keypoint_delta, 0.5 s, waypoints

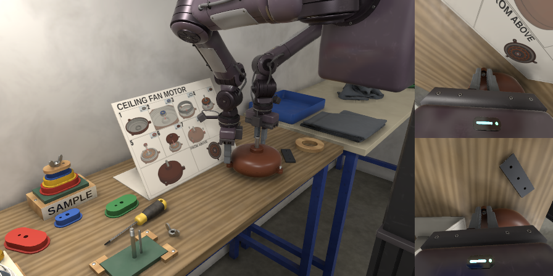R 196 524 1133, 0 100 0, 78 0 -62, 13. L 71 524 1007, 0 100 0, 14 0 99, 13. Base. Camera 577, 0 41 91, 100 -1 0

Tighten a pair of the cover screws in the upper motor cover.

R495500501505500476493500523 L500500495484500483518500517 B500500500
